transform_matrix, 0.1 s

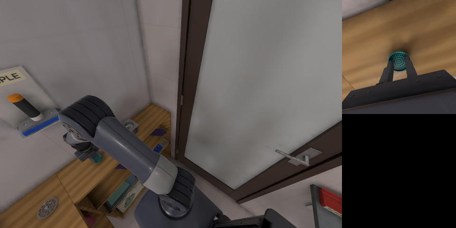R 537 191 27, 0 0 -100, 14 -99 0, 30. Base. Camera -1 96 700, 50 -51 -70, -71 -70 0
matrix: 0.990 0.140 0.004 0.537 0.140 -0.990 0.000 0.191 0.004 0.001 -1.000 0.027; gripper: 0.030
base: 0.000 0.000 0.000

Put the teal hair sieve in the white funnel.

matrix: 0.990 0.139 0.005 0.537 0.139 -0.990 0.001 0.192 0.005 0.000 -1.000 0.034; gripper: 0.035
